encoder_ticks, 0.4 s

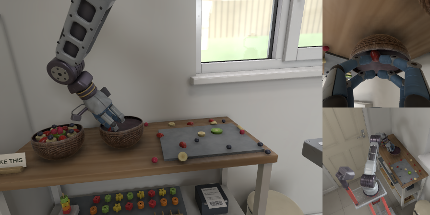R joints 38 65 68 -34 60 35, 674 -510 85, -40 -32 -86, 62 -78 0, 14, tips 18 -16 131, 18 14 131, -18 10 129, -18 -10 129. Torso joints 523. Camera 559 118 329, -8 -95 -29, -99 10 -5
2477,2787,2819,1656,2734,2442,14,18,-16,131,18,14,131,-18,10,129,-18,-10,129,523

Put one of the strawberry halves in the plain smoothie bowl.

2477,2786,2820,1656,2732,2442,18,18,-19,131,18,17,131,-18,14,130,-18,-14,130,523
